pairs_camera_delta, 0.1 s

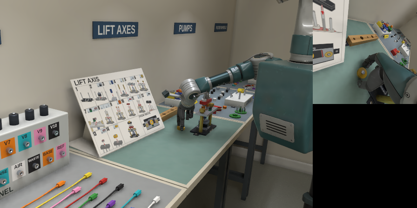R 115 100 1451, -5 96 26, -2 -26 96, 49, tips 15 15 124, 24 79 125, 6 79 125, -10 40 66, -21 39 60. Base. Camera 504, 5 -96 -27

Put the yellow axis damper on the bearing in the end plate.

position x=+0 y=+3 z=+2 rotation rx=+0.0 ry=+0.0 rz=+0.0 grip=+1 thumb thumb_x=+0 thumb_y=-1 thumb_z=+0 index index_x=+0 index_y=+0 index_z=+0 middle middle_x=+0 middle_y=+0 middle_z=+0 ring ring_x=+0 ring_y=+0 ring_z=+0 little little_x=+0 little_y=+1 little_z=+0 | base forward=+0 left=+0 turn_left=+0.0
